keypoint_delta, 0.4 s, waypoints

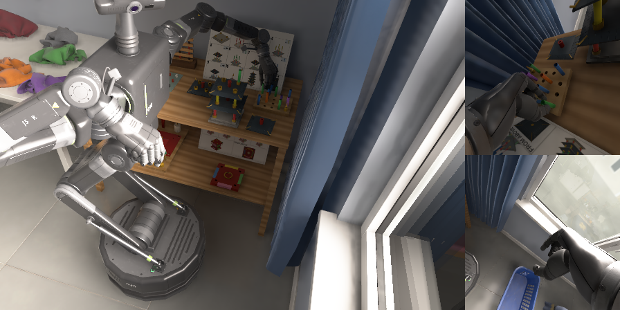R -159 597 573, 0 100 -1, 99 -1 -16, 23, tips 15 20 125, 15 73 125, 7 44 74, -10 40 66, -22 39 59. L 230 926 1451, -1 100 0, -50 0 87, 3, tips 15 -32 125, 16 -57 126, 6 -43 74, -10 -40 66, -22 -39 59. Base. Camera 1757, 6 70 71, 100 -8 0

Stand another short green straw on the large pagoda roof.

R500500500501500500501500500t500500500i500500500m500500500r500500500l500500500 L500480501503499495498499503t501492498i501505498m500500495r500500495l501500497 B500500500
